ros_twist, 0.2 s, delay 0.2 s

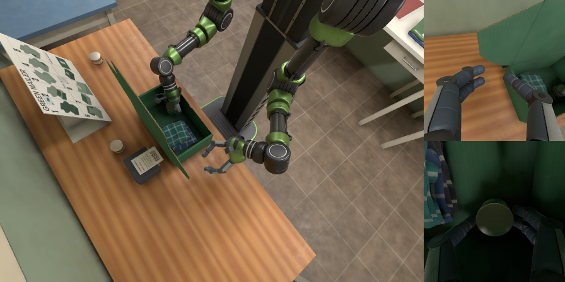R 385 -94 29, 5 0 -100, -1 -100 0, 59, tips 0 -39 145, 12 39 147, -12 37 146. L 455 261 252, 77 -29 -57, -35 -94 1, 33, tips 0 26 145, 12 -25 147, -12 -24 147. Base. Camera 605 344 934, -28 -19 -94, -79 60 12

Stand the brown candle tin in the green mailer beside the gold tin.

right_twist: {linear: {x: 0.000, y: -0.001, z: 0.033}, angular: {x: 0.00, y: 0.00, z: 0.00}}
right_gripper: {position: 0.066}
right_thumb: {thumb_x: 0.000, thumb_y: 0.000, thumb_z: 0.000}
right_index: {index_x: 0.000, index_y: 0.000, index_z: 0.000}
right_middle: {middle_x: 0.000, middle_y: 0.000, middle_z: 0.000}
left_twist: {linear: {x: 0.000, y: 0.000, z: 0.000}, angular: {x: 0.00, y: 0.00, z: 0.00}}
left_gripper: {position: 0.033}
left_thumb: {thumb_x: 0.000, thumb_y: 0.000, thumb_z: 0.000}
left_index: {index_x: 0.000, index_y: 0.000, index_z: 0.000}
left_middle: {middle_x: 0.000, middle_y: 0.000, middle_z: 0.000}
cmd_vel: {linear: {x: 0.000, y: 0.000}, angular: {z: 0.00}}
